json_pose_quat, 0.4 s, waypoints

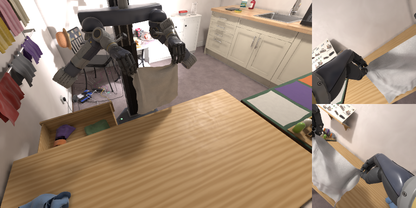R 451 -94 1091, 42 23 -88, 84 26 47, 0, tips 16 43 122, 21 56 125, 4 54 124, -13 51 122, -28 53 109. L 444 145 1087, 46 -13 -88, -88 7 -47, 0, tips 14 -43 123, 21 -55 125, 4 -54 124, -13 -50 122, -28 -52 110. Base. Camera 1084 -234 1449, -69 28 -67, 40 92 -3
{"right": {"position": [0.451, -0.094, 1.091], "rotation": [0.108, 0.566, 0.787, 0.221], "gripper": 0.000, "thumb": [0.016, 0.043, 0.122], "index": [0.021, 0.056, 0.125], "middle": [0.004, 0.054, 0.124], "ring": [-0.013, 0.051, 0.122], "little": [-0.028, 0.053, 0.109]}, "left": {"position": [0.444, 0.145, 1.087], "rotation": [0.133, -0.651, 0.718, -0.208], "gripper": 0.000, "thumb": [0.014, -0.043, 0.123], "index": [0.021, -0.055, 0.125], "middle": [0.004, -0.054, 0.124], "ring": [-0.013, -0.050, 0.122], "little": [-0.028, -0.052, 0.110]}, "base": [0.000, 0.000, 0.000]}

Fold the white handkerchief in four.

{"right": {"thumb": [0.016, 0.049, 0.121], "index": [0.020, 0.051, 0.124]}, "left": {"thumb": [0.016, -0.048, 0.121], "index": [0.020, -0.050, 0.123], "middle": [0.004, -0.053, 0.124]}}
